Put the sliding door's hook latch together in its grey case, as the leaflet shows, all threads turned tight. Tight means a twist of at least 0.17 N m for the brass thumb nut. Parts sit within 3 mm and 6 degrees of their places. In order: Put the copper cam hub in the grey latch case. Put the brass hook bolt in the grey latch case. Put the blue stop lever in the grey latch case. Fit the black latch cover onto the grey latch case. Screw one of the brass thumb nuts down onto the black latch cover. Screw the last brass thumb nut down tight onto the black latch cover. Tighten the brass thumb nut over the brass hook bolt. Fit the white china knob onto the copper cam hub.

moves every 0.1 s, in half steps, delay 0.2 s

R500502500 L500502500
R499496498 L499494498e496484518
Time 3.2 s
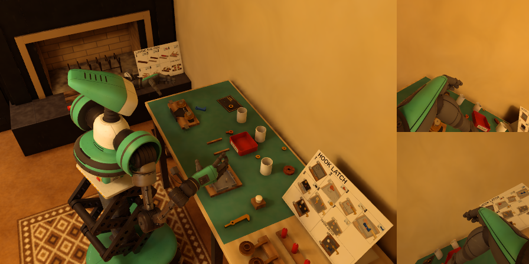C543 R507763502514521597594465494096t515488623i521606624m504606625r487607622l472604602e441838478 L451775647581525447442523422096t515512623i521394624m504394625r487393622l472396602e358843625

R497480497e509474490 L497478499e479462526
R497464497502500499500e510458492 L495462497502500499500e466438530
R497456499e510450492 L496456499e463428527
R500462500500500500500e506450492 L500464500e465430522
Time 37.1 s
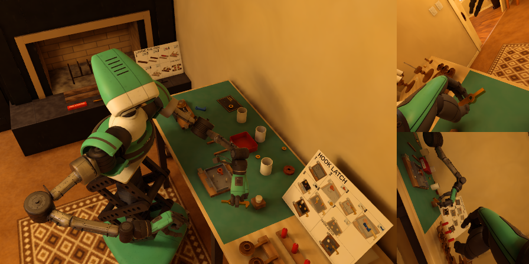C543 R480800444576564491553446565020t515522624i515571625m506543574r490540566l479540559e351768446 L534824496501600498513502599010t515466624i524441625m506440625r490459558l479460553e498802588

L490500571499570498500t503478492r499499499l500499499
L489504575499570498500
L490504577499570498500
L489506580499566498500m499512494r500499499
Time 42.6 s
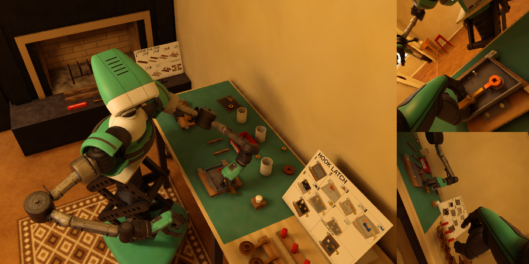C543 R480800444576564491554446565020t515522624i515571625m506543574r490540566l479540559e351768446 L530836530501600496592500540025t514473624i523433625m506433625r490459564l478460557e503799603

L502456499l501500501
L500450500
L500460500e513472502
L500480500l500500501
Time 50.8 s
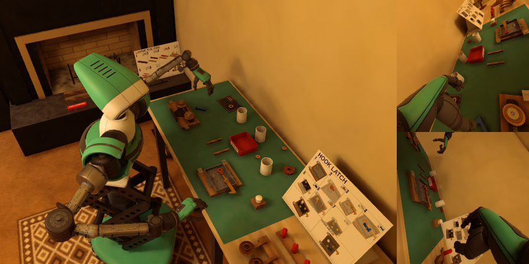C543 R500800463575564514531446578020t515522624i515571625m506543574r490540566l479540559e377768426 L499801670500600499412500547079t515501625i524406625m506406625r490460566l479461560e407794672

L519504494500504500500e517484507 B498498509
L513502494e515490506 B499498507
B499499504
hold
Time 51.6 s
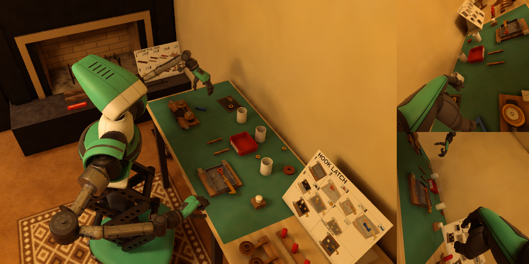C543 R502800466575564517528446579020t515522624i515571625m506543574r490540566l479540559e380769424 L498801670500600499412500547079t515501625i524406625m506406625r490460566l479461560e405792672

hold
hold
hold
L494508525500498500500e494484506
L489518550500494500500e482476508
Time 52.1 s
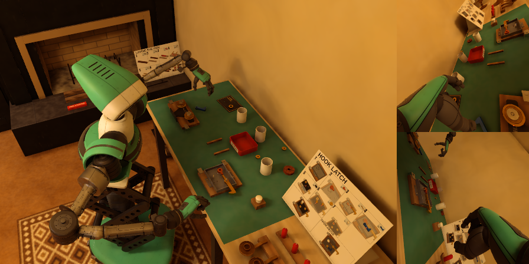C543 R502800466575564517528446579020t515522624i515571625m506543574r490540566l479540559e380769425 L499801670500600499412500547079t515501625i524406625m506406625r490460566l479461560e405791672

L486558559500486500500e464476506
L488596553500480500500e450476502
L488626540500476500500e449482498
L494626525502478499500
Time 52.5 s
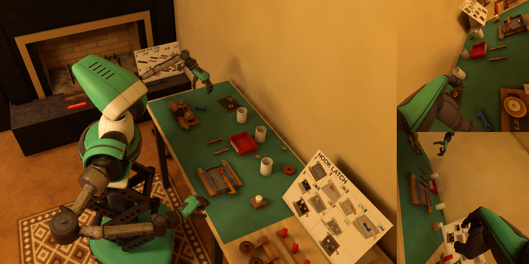C543 R502800466575564517528446579020t515522624i515571625m506543574r490540566l479540559e380769425 L497805677500600499410500543079t515501625i524406625m506406625r490460566l479461560e401789673

L496606512502484499500
L497576505502490499500
L499540503
L500516500
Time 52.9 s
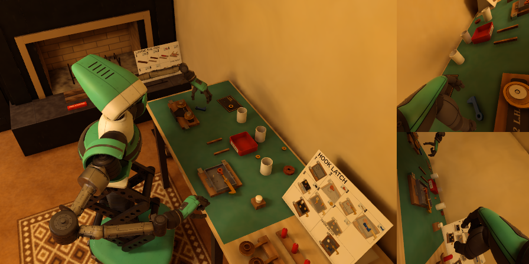C543 R502800466575564517528446579020t515522624i515571625m506543574r490540566l479540559e380769424 L496828683500600500405500530079t515501625i524406625m506406625r490460566l479461560e393787672

hold
hold
hold
hold
hold
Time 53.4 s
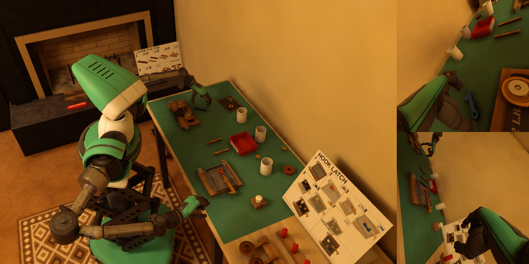C543 R502800466575564517528446579020t515522624i515571625m506543574r490540566l479540559e380769424 L495833684500600500404500528079t515501625i524406625m506406625r490460566l479461560e392788672

L503502501
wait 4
L500506500
L500510500
L500512500
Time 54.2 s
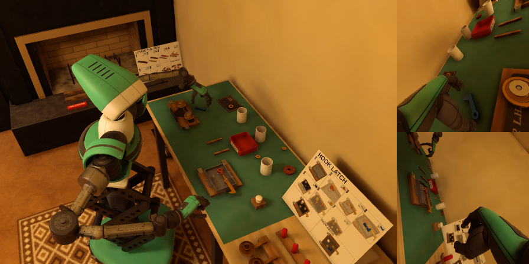C543 R502800466575564517528446579020t515522624i515571625m506543574r490540566l479540559e380769424 L496834684500600500404500528079t515501625i524406625m506406625r490460566l479461560e392788672

L502512499
L502514499
L500514500
L500514500
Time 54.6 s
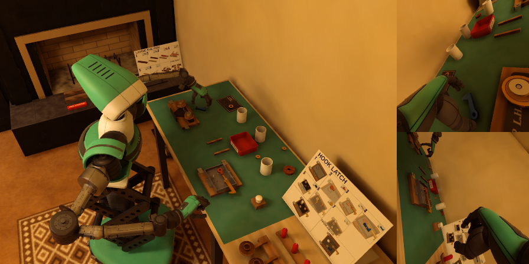C543 R502800466575564517528446579020t515522624i515571625m506543574r490540566l479540559e380769424 L496836684500600500404500528079t515501625i524406625m506406625r490460566l479461560e393788672

L500514500e502504499
L500516500e502504499
L500516500e501508497
L500514500e500500500
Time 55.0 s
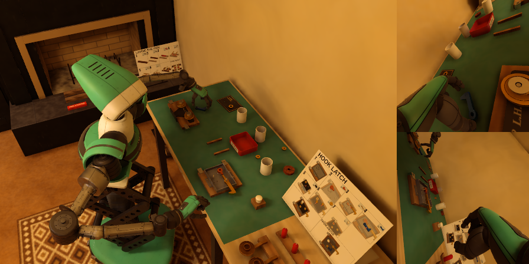C543 R502800466575564517528446579020t515522624i515571625m506543574r490540566l479540559e380769424 L496838684500600500404500528079t515501625i524406625m506406625r490460566l479461560e393788672

L500514500
L500514500
L500514500
L501514502
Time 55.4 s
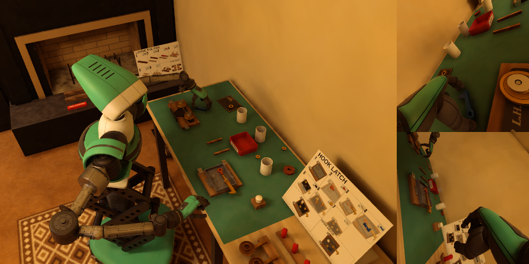C543 R502800466575564517528446579020t515522624i515571625m506543574r490540566l479540559e380769425 L496840684500600500404500528079t515501625i524406625m506406625r490460566l479461560e393789672

L501516502
L500514500
L500502500
hold
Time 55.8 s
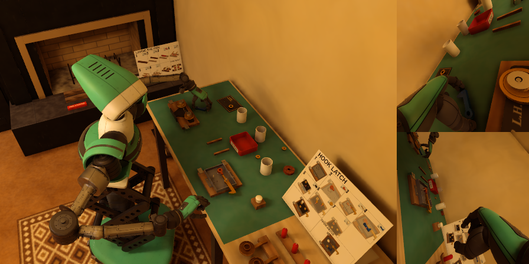C543 R502800466575564517528446579020t515522624i515571625m506543574r490540566l479540559e380769425 L496842684501600500404501528079t515501625i524406625m506406625r490460566l479461560e393789672

hold
hold
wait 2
L499502498t500499500i500503500m500502500
L499500498498502501500t500496500i500506500m500505500
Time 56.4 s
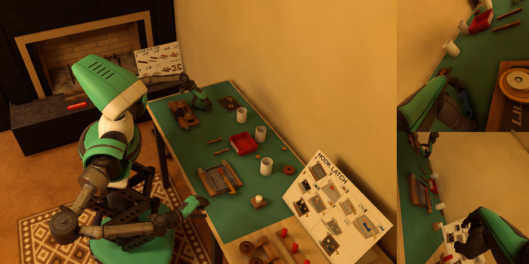C543 R502800466575564517528446579020t515522624i515571625m506543574r490540566l479540559e380769425 L496842684500600500404500528080t515501625i524406625m506406625r490460566l479461560e393789672

Lm500505500
Lt500496500i500506500m500505500
Lt500496500i500506500m500505500
Lt500496500i500506500m500505500
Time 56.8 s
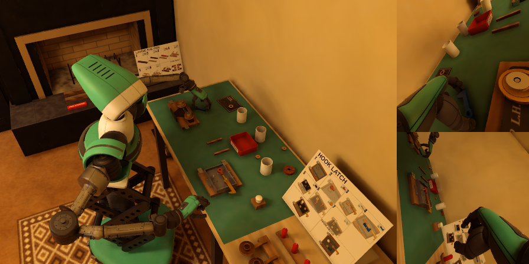C543 R502800466575564517528446579020t515522624i515571625m506543574r490540566l479540559e380769425 L496842683500600499404500529071t515497625i524412625m506410625r490460566l479461560e393788672

Lt500496500i500505500m500505500
Lt500501500i499500500m500505500
Lm500505500
Lt500496500i500502500m500501500
Lt501485500i500506500m500503500r500500498l500500498
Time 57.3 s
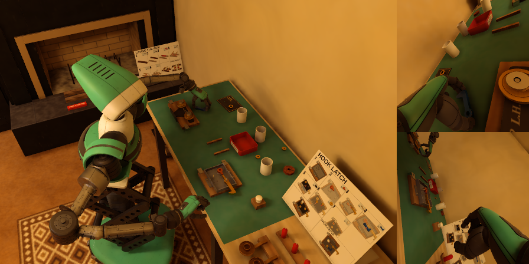C543 R502800466575564517528446579020t515522624i515571625m506543574r490540566l479540559e380769425 L496842683500600500404500529065t515496624i524416625m506417625r490460566l479461560e393788672

L500500500t501477499i500510500m500507499r500500497l501500497
L500484500t501478498i499511499m500509498
L501464497t501479498i499512499m500511498r500500497l501499497
L504436486500504500500r500500497
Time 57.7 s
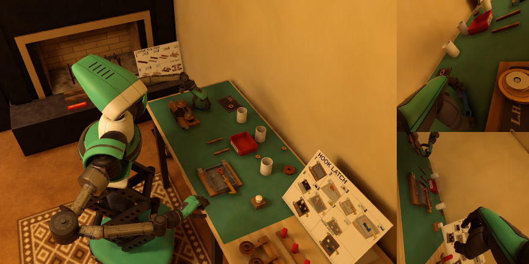C543 R502800466575564517528446579020t515522624i515571625m506543574r490540566l479540559e380769425 L496841683500600499404500529062t515493625i524416626m506417626r490460564l479461558e393788672

L506420468500506500500i499512499l500500498e501490504
L509430432500510500500r500500497l500500498e503492503
L512454399500512500500e506490504
L515478377500516500500r500499497l500499498
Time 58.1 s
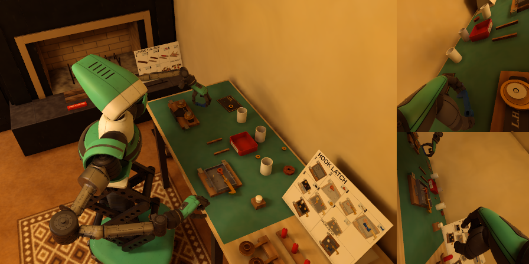C543 R502800466575564517528446579020t515522624i515571625m506543574r490540566l479540559e380769425 L496830681500600500405500531061t515493624i524417625m506417625r490460561l479460555e393787672

L516492372500518500500e520462514
L515500370498518501500e527448518
L515502370498518501500r499499498l500499498e538442519
L515502370498520501500e554448516
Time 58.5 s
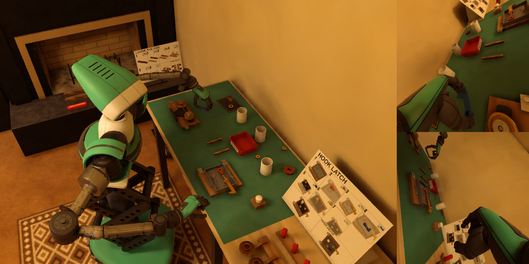C543 R502800466575564517528446579020t515522624i515571625m506543574r490540566l479540559e380769425 L499824658500600501409500540061t515493624i524417625m506417625r490459558l479459553e394783674

L516502372500520500500e565450512
L516502372500520500500r500499499
L516500372497522499500
L514502373497522499500
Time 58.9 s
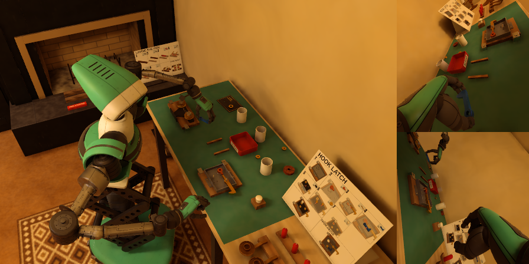C543 R502800466575564517528446579020t515522624i515571625m506543574r490540566l479540559e380769424 L502824629500600501416499554061t515493624i524417625m506417625r490458556l478458551e409769677

L516502372497522499500
L516502372500522500500
L517500374500520500500
L517500374499520498500
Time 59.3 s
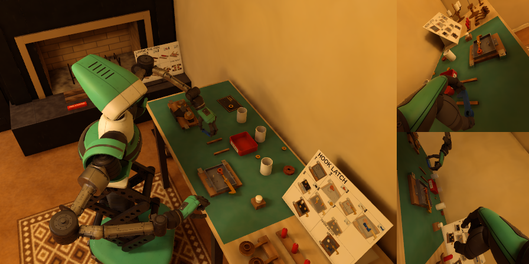C543 R502800466575564517528446579020t515522624i515571625m506543574r490540566l479540559e380769424 L505824603500600500425500566061t515493624i524417625m506417625r490458556l478458551e430761674

L517502374499520498500e603460442
L516502372499520498500e602462428
L519500373499518498500e595470419
L519500373498516501500e587480414
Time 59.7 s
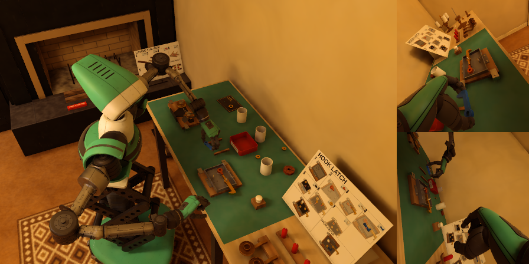C543 R502800466575564517528446579020t515522624i515571625m506543574r490540566l479540559e380769424 L508824577500600500436499576061t515493624i524417625m506417625r490458556l478458551e452754662

L519500373499514498500e578480406
L519502375499512498500t502479498r500499500e570486401
L519504382499512498500e557494407
L514514409499508498500e542506425
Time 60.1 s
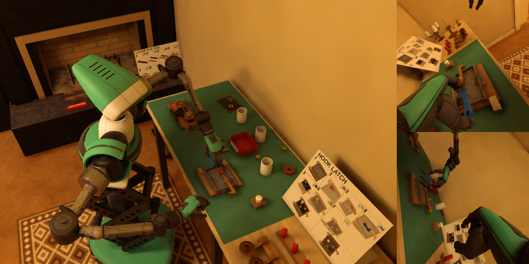C543 R502800466575564517528446579020t515522624i515571625m506543574r490540566l479540559e380768424 L511824551499600500445499583061t515493624i524417625m506417625r490458556l478458551e469751643

L512518441499506498500e525506449
L510510473e509500478
Le501494496
L501502502
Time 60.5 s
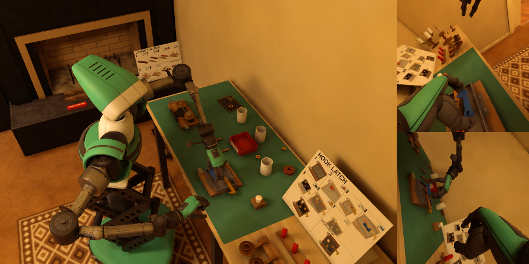C543 R502800466575564517528446579020t515522624i515571625m506543574r490540566l479540559e380769425 L514826534499600501450499587061t515493624i524417625m506417625r490457556l478458551e475753631

hold
hold
hold
hold
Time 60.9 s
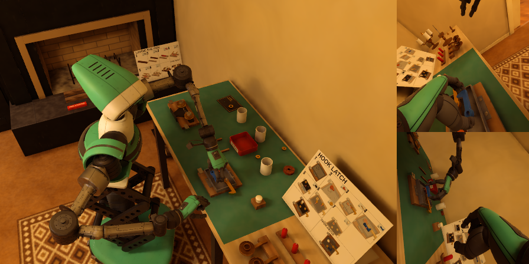C543 R502800466575564517528446579020t515522624i515571625m506543574r490540566l479540559e380769425 L514826534500600500450500587061t515493624i524417625m506417625r490457556l478458551e475753631

hold
L503504501500498500500
L507506502500496500500
L507510502500496500500
L507510502500496500500
L504512501
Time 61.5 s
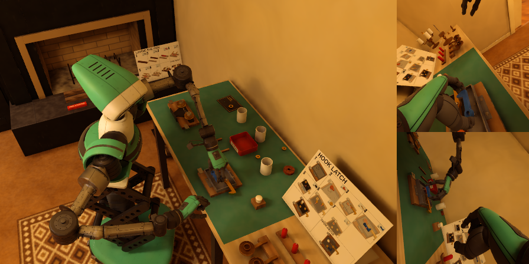C543 R502800466575564517528446579020t515522624i515571625m506543574r490540566l479540559e380769425 L515827534500600500448500586061t515493624i524417625m506417625r490457556l478458551e475753630

L502512499
L500512500
L500512500
L500514500
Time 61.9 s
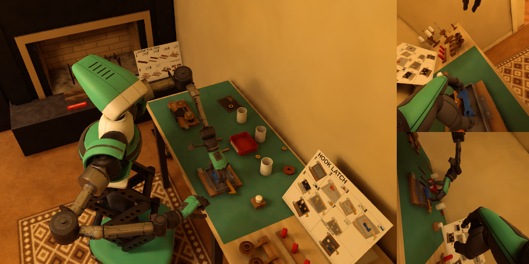C543 R502800466575564517528446579020t515522624i515571625m506543574r490540566l479540559e380769425 L516829534500600500447500585061t515493624i524417625m506417625r490457556l478458551e476755630

L498514501
L498514501
L498514501
L500514500
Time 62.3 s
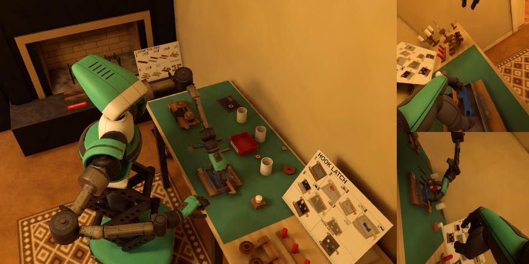C543 R502800466575564517528446579020t515522624i515571625m506543574r490540566l479540559e380769425 L516831534500600500447500585061t515493624i524417625m506417625r490457556l478458551e476756630

L500514500
L500514500
L500514500
L500514500
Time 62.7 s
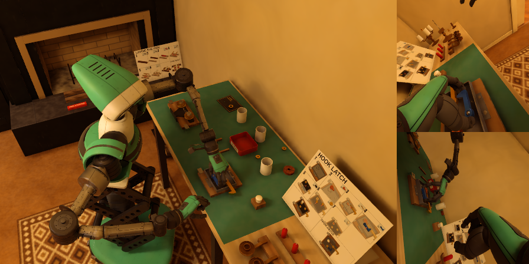C543 R502800466575564517528446579020t515522624i515571625m506543574r490540566l479540559e380769425 L516834534500600500447500585061t516494624i524417625m506417625r490457556l478458551e476757629

L500514500
L500514500e499492498
L500512500
L500502500t500478498i498511499m500509498
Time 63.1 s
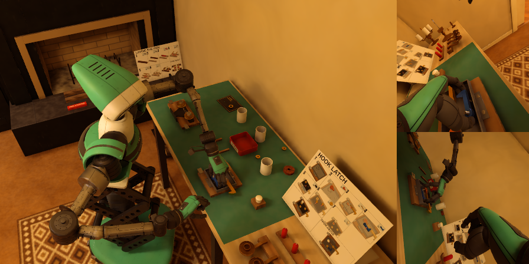C543 R502800466575564517528446579020t515522624i515571625m506543574r490540566l479540559e380769425 L516836534500600500447500585061t516494624i524417625m506417625r490457556l478458551e477758629

hold
hold
hold
hold
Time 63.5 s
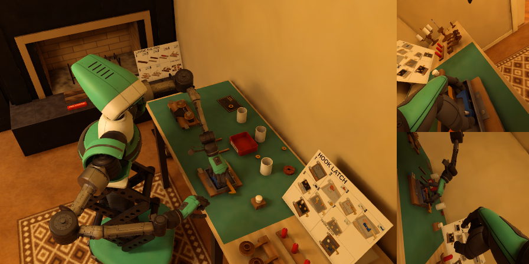C543 R502800466575564517528446579020t515522624i515571625m506543574r490540566l479540559e380769424 L516836534500600500447500585061t516494624i523417625m506418625r490457556l478458551e477758629

hold
Lt499481499i499509499m500508499
Lt500492500i500504500m500503500
Lt500501500i500499500m500499500
Lt500501500i500499500m500499500
Lt500501500i500498500m500498500
Lt500502500i500498500m500498500
Lt500504500i500495500m500495500
Li500494500m500494500r500500503l500501501
Lt499500500r500502506l501502505
Li500498500m500495500r500501504l500502504
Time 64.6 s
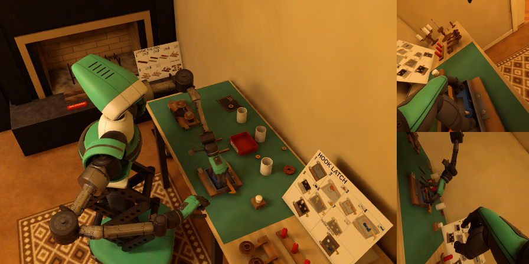C543 R502800466575564517528446579020t515522624i515571625m506543574r490540566l479540559e380769424 L516836534500600500447500585070t516499624i524412625m507414625r490457556l478458551e477758629

Lm500495500r500502506
Lm500495500l501501503
L500502500t500499500m500495500r500502503l501501503
L500490500m500495500r500500502
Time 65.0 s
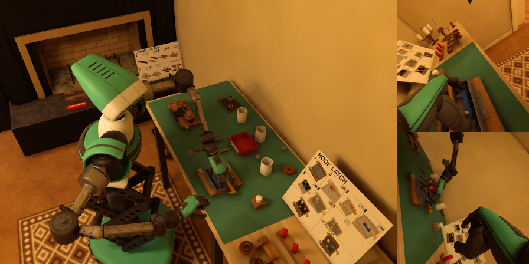C543 R502800466575564517528446579020t515522624i515571625m506543574r490540566l479540559e380769424 L516836535500600500447500585073t515498624i524409625m506411625r490459563l478461555e476758629

L500472500l500500502
L499454498m499500500r500500501
L499444498m500502500
L500444500
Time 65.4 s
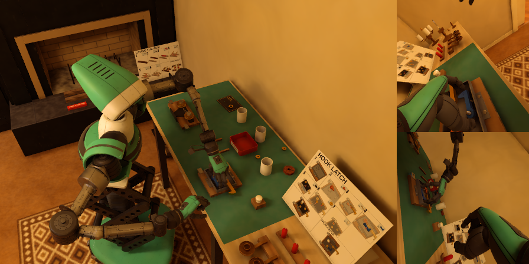C543 R502800466575564517528446579020t515522624i515571625m506543574r490540566l479540559e380769424 L516832535500600500447500585075t515498624i524409625m506406625r490459565l479462558e476755630

L500446500m500502500
L498466501m500501500
L500486500
hold
